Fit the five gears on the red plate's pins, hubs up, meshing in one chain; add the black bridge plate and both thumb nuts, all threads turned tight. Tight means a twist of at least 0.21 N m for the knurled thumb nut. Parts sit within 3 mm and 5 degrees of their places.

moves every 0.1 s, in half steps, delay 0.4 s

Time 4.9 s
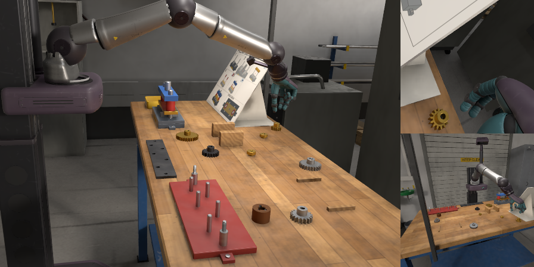C519 R577593604499600500563501577041t515519624i524575625m506575625r490540566l479539559e484511552

hold
hold
hold
R497496497
R495496496
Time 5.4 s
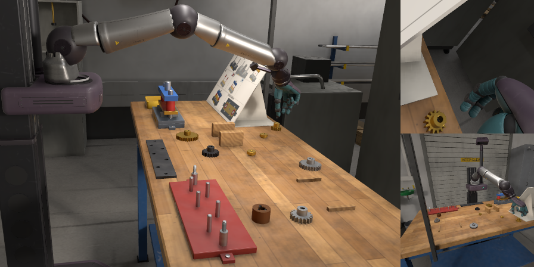C519 R579595605500600500563500577041t515519624i524575625m506575625r490540566l479539559e485515553

hold
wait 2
R492506512
R489516525
R485530532
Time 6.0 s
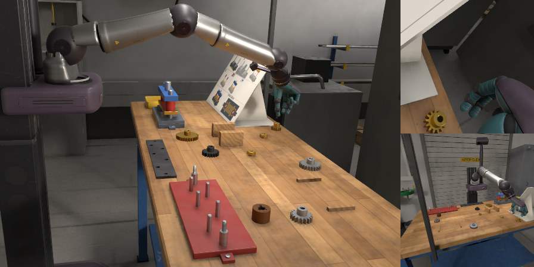C519 R579595605500600500563500577041t515519624i524575625m506575625r490540566l479539559e485514553

R488538529
R490530518
hold
R497502500
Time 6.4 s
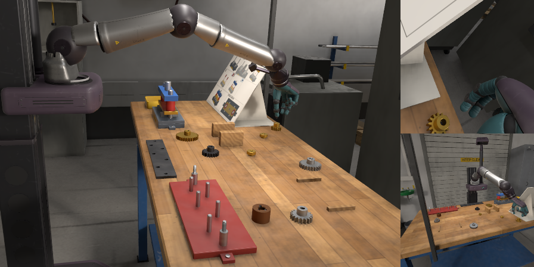C519 R578597608500600500563500577042t515519624i524575625m506575625r490540566l479539559e485515555

hold
hold
hold
R497516500t500505500i500495500m500496500
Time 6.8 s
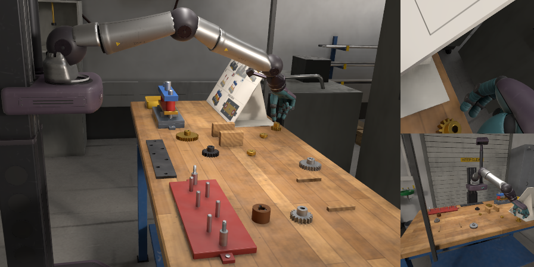C519 R577601610500600500563500577042t515519624i524575625m506575625r490540566l479539559e485517556

R496530502
R495536503m500496500
R496528502t500503500i500495500m500496500
R497516500t500503500m500496500
R498508499i500495500m500496500
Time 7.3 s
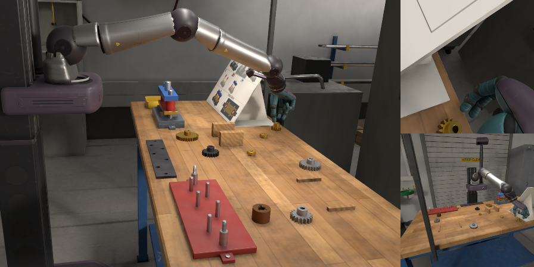C519 R577603610500600500563500577037t515521624i524573625m506574625r490540566l479539559e485517556

Rt500503500i500495500m500496500
Rt500503500i500495500m500496500
Rt500503500i500495500m500501500
Rt500503500i500495500
